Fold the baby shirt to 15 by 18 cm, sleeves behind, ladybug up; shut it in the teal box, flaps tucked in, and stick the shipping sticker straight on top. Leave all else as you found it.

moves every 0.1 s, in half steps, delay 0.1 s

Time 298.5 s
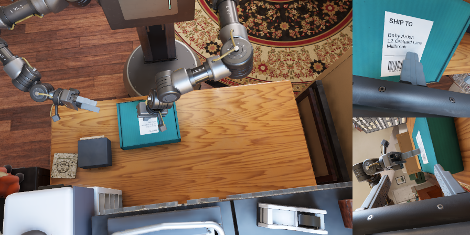C573 R412753336595518476483598505080e311711404 L457770327463593495408463488000e539689355

L502512504
L502514504
hold
hold
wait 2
L500504503
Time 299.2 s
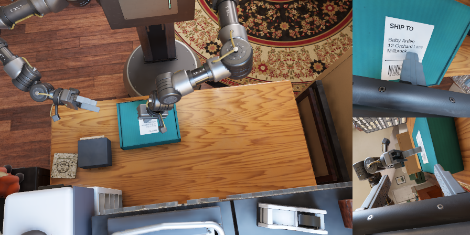C573 R412753336595518476483598504080e311711404 L457771326463593495408462488000e539691355

L500498503
L500494503
L501490501
L505492486
L507498469
L507502457
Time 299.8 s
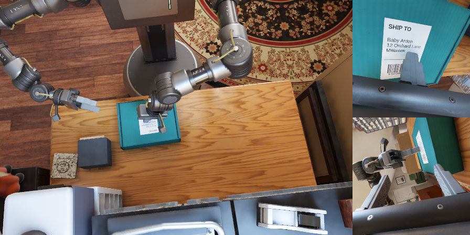C573 R412753336595518476483598504080e311711404 L457769325463593495408462488000e539690355

L507502460
L505506477
L503510494
L502512504
L502512504e486508498
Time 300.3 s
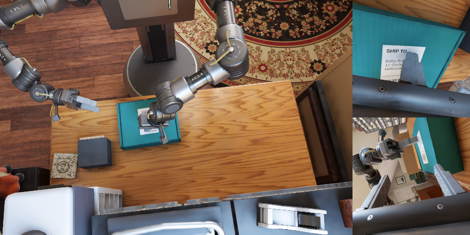C573 R412753336595518476483598504080e311711404 L458770316463593495408462488000e536690355

hold
hold
R501504501500498500500
hold
hold
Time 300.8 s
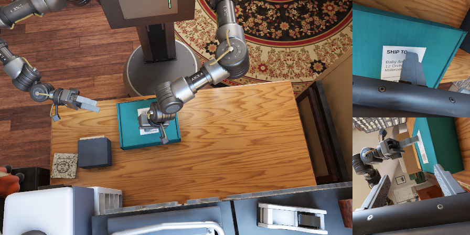C573 R412753336596518476483598504080e311711404 L458771316463593495408462488000e536690355

L503496506
L503482506
L504470504
L506466505
L509466505
